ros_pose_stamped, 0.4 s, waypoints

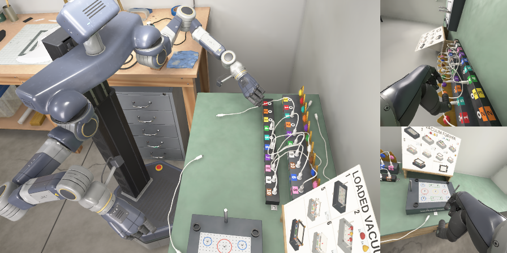R 438 -352 259, 5 25 -97, 99 -17 0, 17, tips 17 25 106, 17 69 108, 7 44 74, -10 40 66, -22 39 59. L 518 353 143, 70 18 -69, -45 86 -23, 17, tips 17 -24 106, 17 -69 107, 6 -44 74, -10 -41 66, -21 -39 59. Base. Camera 792 -530 1032, -41 53 -74, 85 51 -11
right_pose: {position: {x: 0.4381, y: -0.3524, z: 0.2589}, orientation: {x: -0.758, y: -0.639, z: -0.101, w: 0.083}}
right_gripper: {position: 0.0166}
right_thumb: {thumb_x: 0.0167, thumb_y: 0.0249, thumb_z: 0.1064}
right_index: {index_x: 0.0173, index_y: 0.0694, index_z: 0.1078}
right_middle: {middle_x: 0.0065, middle_y: 0.0435, middle_z: 0.0740}
right_ring: {ring_x: -0.0099, ring_y: 0.0399, ring_z: 0.0658}
right_little: {little_x: -0.0216, little_y: 0.0392, little_z: 0.0595}
left_pose: {position: {x: 0.5176, y: 0.3532, z: 0.1428}, orientation: {x: -0.260, y: 0.882, z: -0.014, w: 0.393}}
left_gripper: {position: 0.0170}
left_thumb: {thumb_x: 0.0168, thumb_y: -0.0244, thumb_z: 0.1062}
left_index: {index_x: 0.0170, index_y: -0.0694, index_z: 0.1072}
left_middle: {middle_x: 0.0063, middle_y: -0.0435, middle_z: 0.0742}
left_ring: {ring_x: -0.0099, ring_y: -0.0405, ring_z: 0.0657}
left_little: {little_x: -0.0210, little_y: -0.0395, little_z: 0.0595}
base: {forward: 0.0000, left: 0.0000, turn_left: 0.000}

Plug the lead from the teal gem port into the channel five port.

right_pose: {position: {x: 0.4391, y: -0.3528, z: 0.2581}, orientation: {x: -0.758, y: -0.639, z: -0.100, w: 0.083}}
right_gripper: {position: 0.0172}
right_thumb: {thumb_x: 0.0166, thumb_y: 0.0243, thumb_z: 0.1060}
right_index: {index_x: 0.0173, index_y: 0.0701, index_z: 0.1077}
right_middle: {middle_x: 0.0066, middle_y: 0.0438, middle_z: 0.0737}
right_ring: {ring_x: -0.0099, ring_y: 0.0398, ring_z: 0.0658}
right_little: {little_x: -0.0214, little_y: 0.0393, little_z: 0.0595}
left_pose: {position: {x: 0.4538, y: 0.3392, z: 0.1235}, orientation: {x: -0.307, y: 0.929, z: -0.138, w: 0.151}}
left_gripper: {position: 0.0173}
left_thumb: {thumb_x: 0.0171, thumb_y: -0.0237, thumb_z: 0.1065}
left_index: {index_x: 0.0165, index_y: -0.0693, index_z: 0.1072}
left_middle: {middle_x: 0.0063, middle_y: -0.0436, middle_z: 0.0739}
left_ring: {ring_x: -0.0099, ring_y: -0.0406, ring_z: 0.0659}
left_little: {little_x: -0.0207, little_y: -0.0395, little_z: 0.0595}
